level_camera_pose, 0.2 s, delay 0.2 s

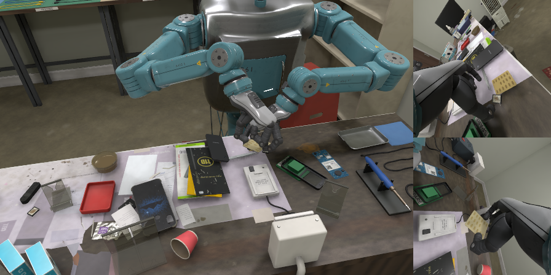R 90 493 552, -14 96 -22, 77 -3 -63, 24, tips 17 20 107, 17 74 107, 6 44 66. L 134 614 701, -1 100 -8, 95 3 30, 45, tips 13 -4 119, 15 -85 117, 6 -44 72. Base. Camera 646, -3 63 77, 100 5 0
R523623388486596478577497437024t500500500i500500500m500500500 L534654425499600492595503530045t500500500i500500500m500500500 B500500500

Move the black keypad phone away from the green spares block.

R523623388485596478577497437010t500503499i500497499 L552652409500600495583503555041t502496498m500500501
